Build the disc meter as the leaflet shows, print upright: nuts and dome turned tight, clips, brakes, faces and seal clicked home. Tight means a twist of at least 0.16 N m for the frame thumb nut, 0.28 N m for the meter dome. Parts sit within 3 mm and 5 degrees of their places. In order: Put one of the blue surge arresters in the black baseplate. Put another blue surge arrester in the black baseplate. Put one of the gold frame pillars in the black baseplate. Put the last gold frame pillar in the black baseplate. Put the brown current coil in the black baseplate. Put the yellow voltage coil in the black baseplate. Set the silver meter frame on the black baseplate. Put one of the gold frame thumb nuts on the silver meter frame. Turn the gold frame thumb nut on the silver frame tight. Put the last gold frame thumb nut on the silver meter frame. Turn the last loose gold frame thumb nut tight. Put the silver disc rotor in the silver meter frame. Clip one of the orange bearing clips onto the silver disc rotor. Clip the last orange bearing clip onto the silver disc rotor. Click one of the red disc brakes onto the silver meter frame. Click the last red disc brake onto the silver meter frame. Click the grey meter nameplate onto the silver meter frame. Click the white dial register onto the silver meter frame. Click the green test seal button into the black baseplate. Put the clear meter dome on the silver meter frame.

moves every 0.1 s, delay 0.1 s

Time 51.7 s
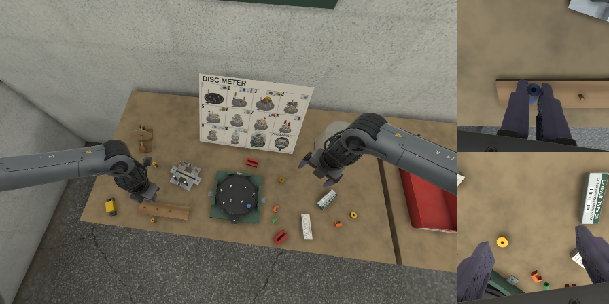C566 R576677306500600500575500434094e618575256 L432695290501600502593500464014e373582271 E507566

L562489497530509486500
L558489497527509487500e492523483
L545491497522507489500e492525480
L536494497517506490500e494525480
L533495498515505491500e499529482
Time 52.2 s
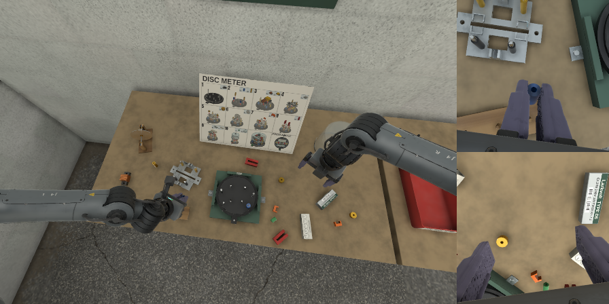C566 R576677306500600500575500434094e618575256 L460689288525586544587499451014e370594263 E507566

L534495498516505491500e507535486
L538496497516506491500e515542487
L540496497517506491500e521548486
L542497496517505490500e528547489
L544500495516505490500
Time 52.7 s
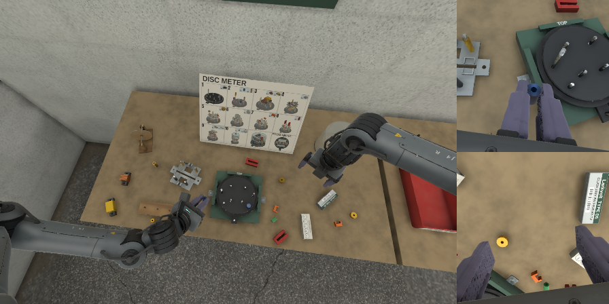C566 R576677306500600500575500434094e618575256 L481686286544565563583499444014e379615256 E507566

L541504495514505491500
L527509497510503494500
L512512498505502497500
hold
L501502500
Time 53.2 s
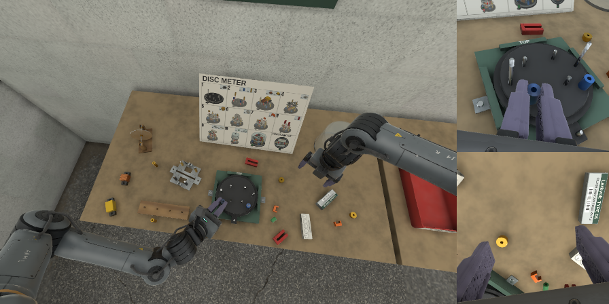C566 R576677306500600500575500434094e618575256 L494690285553550569579500439014e390627254 E507566

hold
hold
L501504500
L502507501
L501509501
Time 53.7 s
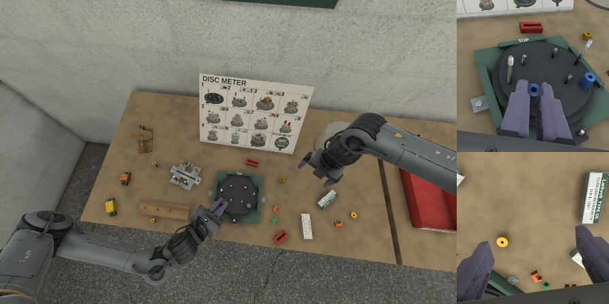C566 R576677306500600500575500434094e618575256 L495692285553550569579500439014e391627254 E507566

L500509500
L500509500
L500508500
L500505500
hold
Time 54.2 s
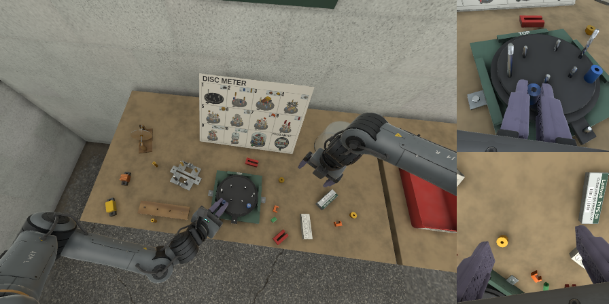C566 R576677306500600500575500434094e618575256 L495695285553550569579500439014e392629254 E507566

hold
L500502500499499501511
hold
L500502500500500501500
L500501500
hold
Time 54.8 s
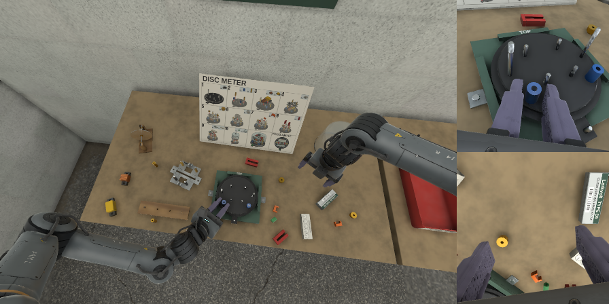C566 R576677306500600500575500434094e618575256 L495696285552550569580500440025e392629253 E507566

hold
L500494500
L500484500
L496479503499500501506
L489481507497500502500
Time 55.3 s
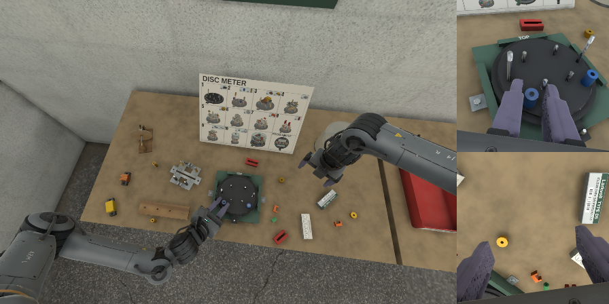C566 R576677306500600500575500434094e618575256 L494690285552551569580500440025e390627254 E507566

L478486514493500504500e475470512
L464492522489500508500e465455514
L457497526487501510500e463448511
L457500525486501510500e470448510
L459502523486500511500e478455508
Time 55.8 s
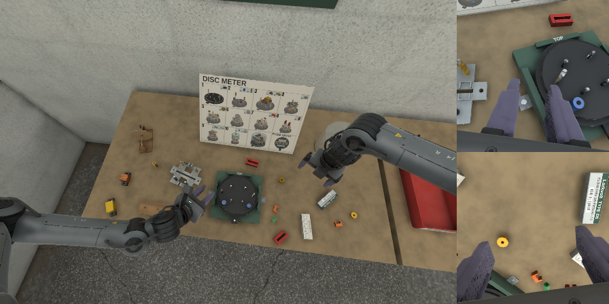C566 R575677306500600500575500434094e618575256 L478686295545568558579500439031e376609259 E507566

L459504523485500512500e486464507
L458504523484500512500e493471509
L454505525483500513500e500477512
L450506527481500514500e506480517
L448505528480499515500
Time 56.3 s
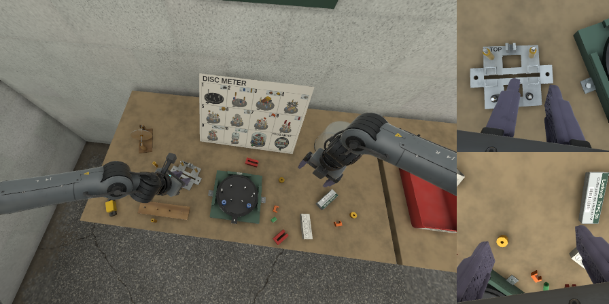C566 R576677306500600500575500434094e618575256 L451688310524592532579500439031e370588266 E507566

L447505529481499515500
L450505527482500513500
L455505525485500510500
L463503521489500508500
L474502515493500506500
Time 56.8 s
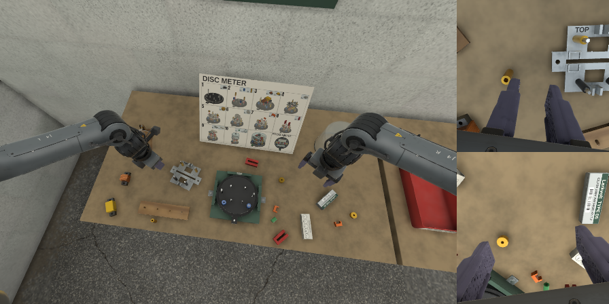C566 R576677306500600500575500434094e618575256 L427690323504600505580500440031e377585274 E507566

L485501509496500503500
L493501503
hold
L500500500
hold
L501505500500500501500
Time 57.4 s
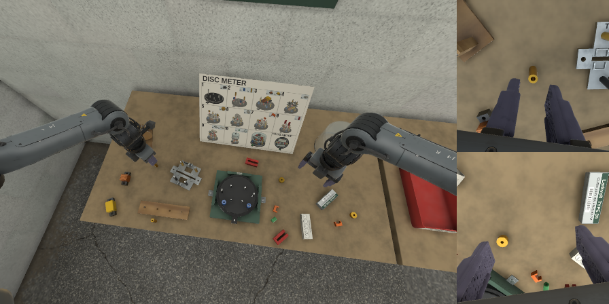C566 R576677306500600500575500434094e618575256 L421691327501600500580499439031e380584277 E507566

L501515500
L501523500
L500525500
L500523500
L500517500501501500500
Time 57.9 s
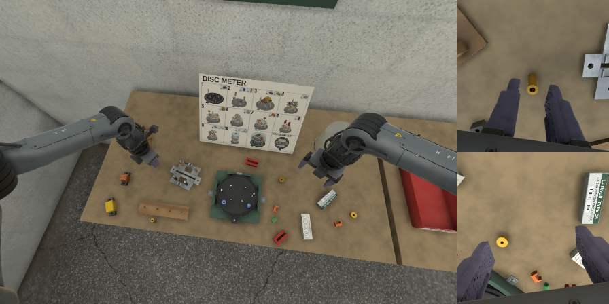C566 R576677306500600500575500434094e618575256 L421701327500600500580500439031e385590279 E507566

L500511500
hold
L500501500
hold
hold
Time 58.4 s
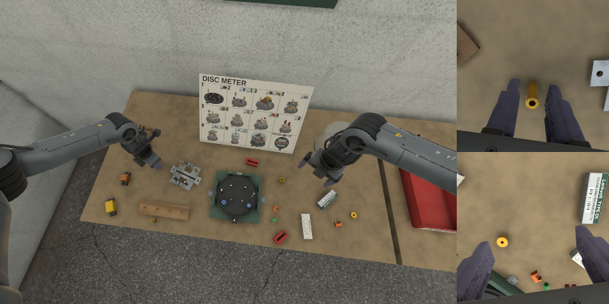C566 R576677306500600500575500434094e618575256 L421705327500600500579501439031e385592279 E507566

L500500500500500500477
hold
hold
hold
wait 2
L501496500
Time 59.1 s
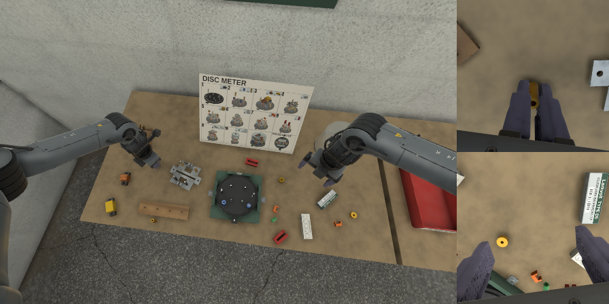C566 R576677306500600500575500434094e618575256 L421705327500600500579500439012e385592279 E507566

L502487499
L508480496
L522478491e500488504
L535478486
L543477482
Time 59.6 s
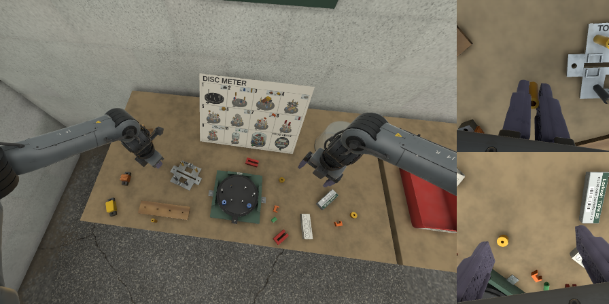C566 R575677306500600500575500434094e618575256 L430695323500600501579501439012e385587280 E507566

L546478479
L548478479
L549479479
L549480479
L550482478e531490519
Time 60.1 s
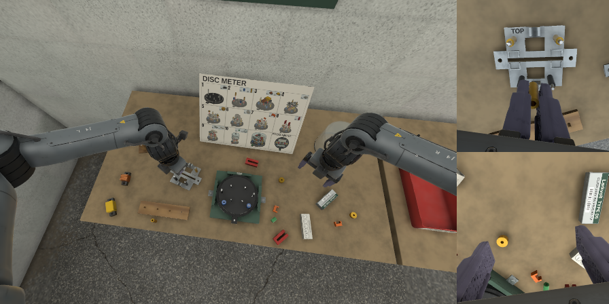C566 R576677306500600500575500434094e618575256 L454684312500600501579501439012e391586284 E507566

L550483478e537480522
L550485478e541482520
L550489478499499499500e545484517
L547494479e543489513
L539499483500500500500e538500508
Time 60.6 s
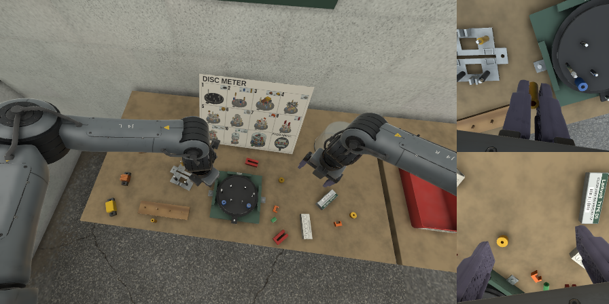C566 R576677306500600500575500434094e618575256 L484676299500600500580500439012e417577296 E507566

L528505487
L515510494
L505511498
L501506500
hold
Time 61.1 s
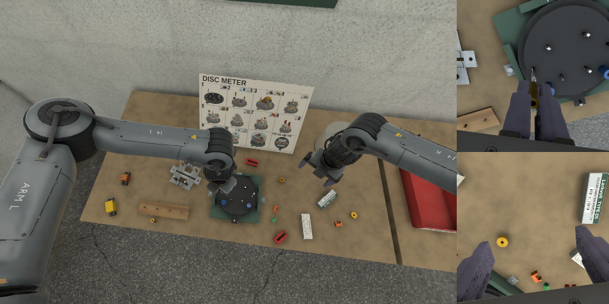C566 R575677306500600500575500434094e618575256 L492679295500600500579500439012e426581297 E507566

L500500500
hold
hold
L500504500
L501507500
L501509500
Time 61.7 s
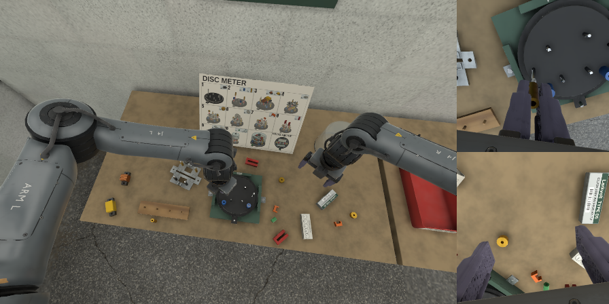C566 R576677306500600500575500434094e618575256 L492681295500600500579500439012e426582297 E507566

L500510500
L500515500
L500520500
L500521500
L500520500
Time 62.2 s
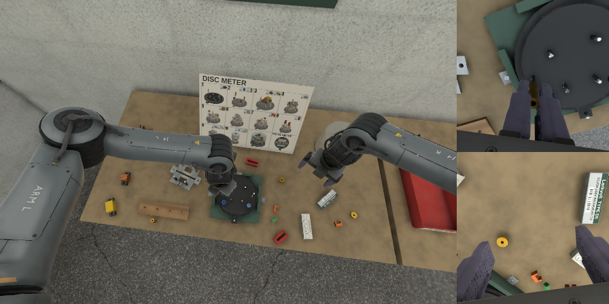C566 R576677306500600500575500434094e618575256 L492690295500600500579500439012e428587296 E507566

L500516500
L500510500
L500505500
hold
hold
L500501500500500500510
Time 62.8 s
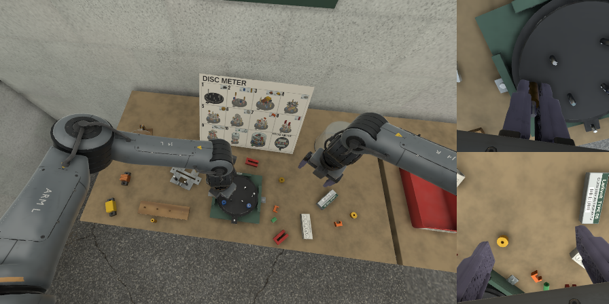C566 R576677306500600500575500434094e618575256 L492695295500600500579500439012e428590295 E507566

hold
hold
hold
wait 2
L500497500
L500487500
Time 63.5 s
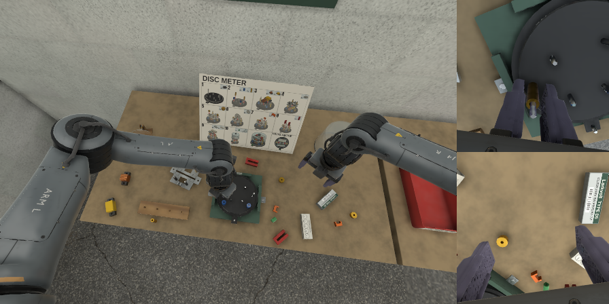C566 R576677306500600500575500434094e618575256 L492695295500600500579500439022e428590295 E507566

L499477500500500500509
L493468498
L485465494
L468471488
L453480482
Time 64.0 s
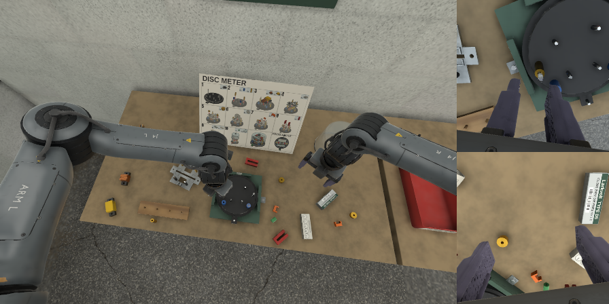C566 R576677306500600500575500434094e618575256 L485679292500600500579500439031e418581296 E507566

L445489478e447487487
L444495477
L444502477
L443507477
L444512477
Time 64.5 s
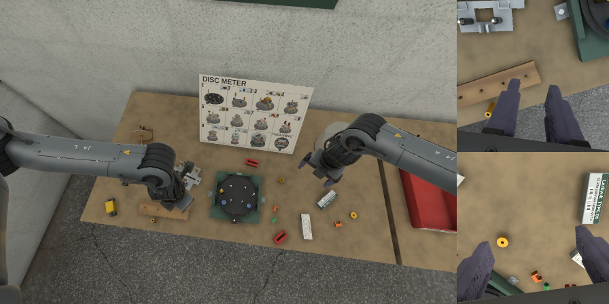C566 R576677306500600500575500434094e618576256 L457677281500600500579500439031e394578287 E507566

L447517478
L453523481
L461526485
L471521489
L481514493e488499485
